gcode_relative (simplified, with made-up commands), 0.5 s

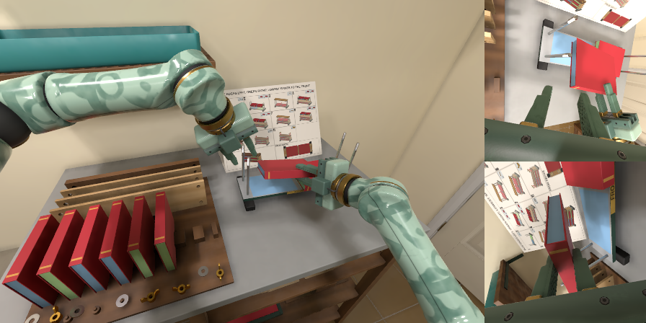R 616 7 151, 62 70 -34, -36 -13 -92, 22. L 532 145 235, 43 -24 -87, 41 -81 42, 38. Base. Head 18 37. Camera 159 27 512, 76 24 -60, 31 -95 0

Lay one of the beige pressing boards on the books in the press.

T1 G91 G1 X11.8 Y15.8 Z-46.7 A2.8 B-9.1 C5.3 S0.0
T2 G91 G1 X-27.4 Y84.1 Z-35.7 A9.5 B6.5 C-30.7 S37.8
